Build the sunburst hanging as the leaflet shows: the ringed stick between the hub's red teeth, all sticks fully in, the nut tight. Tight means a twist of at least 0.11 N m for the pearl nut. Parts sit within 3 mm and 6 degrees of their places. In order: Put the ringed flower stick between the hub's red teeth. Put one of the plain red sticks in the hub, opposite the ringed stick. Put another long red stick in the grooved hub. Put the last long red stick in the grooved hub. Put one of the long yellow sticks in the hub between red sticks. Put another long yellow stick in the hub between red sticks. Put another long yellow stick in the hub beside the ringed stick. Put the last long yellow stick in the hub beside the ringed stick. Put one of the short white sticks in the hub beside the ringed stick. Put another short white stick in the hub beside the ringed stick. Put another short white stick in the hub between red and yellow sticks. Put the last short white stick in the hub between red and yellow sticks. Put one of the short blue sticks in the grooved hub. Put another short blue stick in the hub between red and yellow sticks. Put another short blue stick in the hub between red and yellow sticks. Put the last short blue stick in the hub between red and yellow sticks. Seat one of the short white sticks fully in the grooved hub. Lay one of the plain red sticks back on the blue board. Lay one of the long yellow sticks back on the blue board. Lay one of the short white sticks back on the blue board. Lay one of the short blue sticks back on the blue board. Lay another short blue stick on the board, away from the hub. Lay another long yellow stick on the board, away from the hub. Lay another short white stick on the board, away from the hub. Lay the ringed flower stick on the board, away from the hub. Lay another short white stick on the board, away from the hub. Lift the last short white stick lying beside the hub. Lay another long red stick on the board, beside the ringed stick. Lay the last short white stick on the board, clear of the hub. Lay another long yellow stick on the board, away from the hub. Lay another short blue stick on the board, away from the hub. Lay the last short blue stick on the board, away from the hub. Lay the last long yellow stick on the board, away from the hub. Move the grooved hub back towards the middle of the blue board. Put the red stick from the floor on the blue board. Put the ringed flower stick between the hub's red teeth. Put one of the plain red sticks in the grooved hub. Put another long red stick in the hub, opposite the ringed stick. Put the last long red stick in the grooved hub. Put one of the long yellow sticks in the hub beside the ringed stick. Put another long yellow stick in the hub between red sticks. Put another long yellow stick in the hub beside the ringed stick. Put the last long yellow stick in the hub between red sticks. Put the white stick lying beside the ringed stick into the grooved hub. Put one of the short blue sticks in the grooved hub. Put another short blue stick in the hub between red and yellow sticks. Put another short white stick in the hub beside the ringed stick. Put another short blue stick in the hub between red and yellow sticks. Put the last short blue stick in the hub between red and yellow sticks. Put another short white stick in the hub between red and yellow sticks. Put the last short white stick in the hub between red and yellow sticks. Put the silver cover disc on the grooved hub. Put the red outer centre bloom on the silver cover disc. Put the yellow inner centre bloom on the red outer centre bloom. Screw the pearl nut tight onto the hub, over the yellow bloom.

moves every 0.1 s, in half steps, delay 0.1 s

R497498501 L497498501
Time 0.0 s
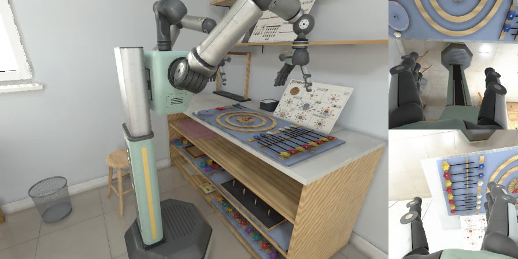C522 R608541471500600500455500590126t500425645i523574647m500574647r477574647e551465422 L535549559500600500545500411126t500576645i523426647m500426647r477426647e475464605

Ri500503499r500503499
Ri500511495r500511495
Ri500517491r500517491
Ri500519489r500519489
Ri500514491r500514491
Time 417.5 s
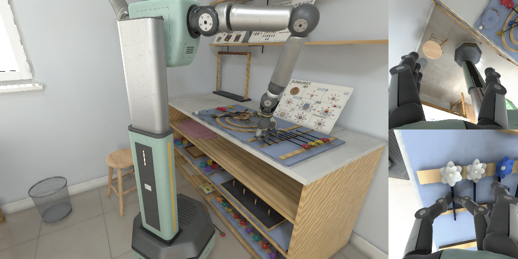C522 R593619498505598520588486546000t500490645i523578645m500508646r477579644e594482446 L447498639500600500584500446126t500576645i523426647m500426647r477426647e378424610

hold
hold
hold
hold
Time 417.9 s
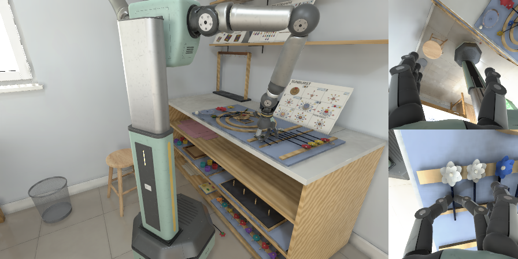C522 R593619498505598520588486546000t500490645i523578645m500508646r477579644e594482446 L447498639500600500584500446126t500576645i523426647m500426647r477426647e378424610

Rt500504499m500493498r500499500
Rt500501500m500499500r500499500
Rt500499500m500501500r500501500
Rr500501500
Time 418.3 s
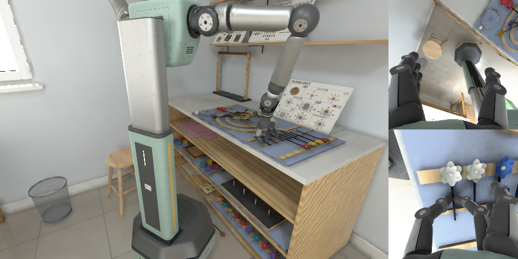C522 R593619498505598520588486546001t500489645i523578645m500509647r477578645e594482446 L447498639500600500584500446126t500576645i523426647m500426647r477426647e378424610

Rt500499499m500501499
Rt500499499
Rt500495500m500504500
Rt500495500i500511494m500505500r500510494
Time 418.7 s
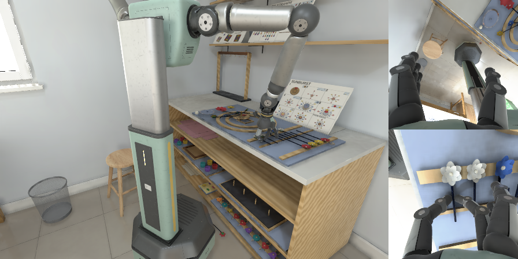C522 R593619498505598520588486546005t500488645i523578645m500510646r477579644e594482446 L447498639500600500584500446126t500576645i523426647m500426647r477426647e378424610

Ri500514492r500514492
Ri500514492r500514492
R498494501i500513491r500512492
R498482501i500511492r500510492
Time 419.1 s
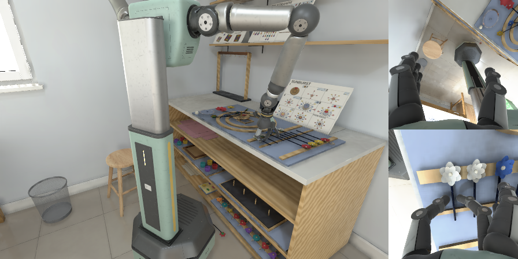C522 R593619498505598520588486546013t500484645i523592637m500515647r477592637e594482446 L447498639500600500584500446126t500576645i523426647m500426647r477426647e378424610

R496468505500498500500i500509493r500508493
R491454518497496499500r500506495
R485450541492488497500r500503498
R469456579486476494500
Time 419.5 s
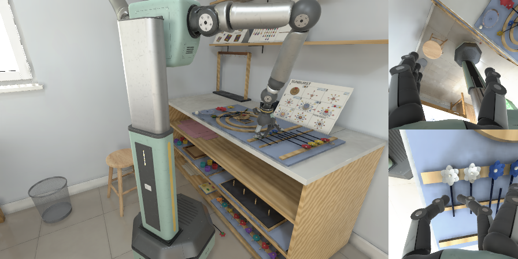C522 R591610503505598518585486550014t500484645i523602630m500515647r477602629e594477446 L447498639500600501584500446126t500576645i523426647m500426647r477426647e378424610

R460464610485468492500
R459476622485464492500
R463488611488466495500e517608581
R472496577494476496500e510574564
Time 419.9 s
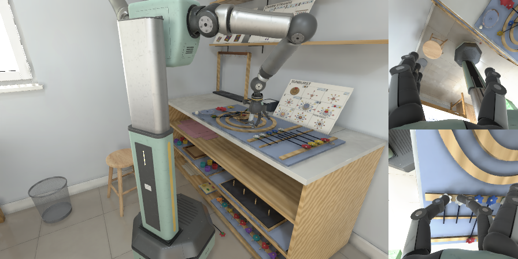C522 R584605524507599510572488569014t500484645i523602630m500515647r477602629e598497457 L447498639500600500584500446126t500576645i523426647m500426647r477426647e379424610

R483498545499486498500e504540538
R489500514500494500500
hold
R499498498
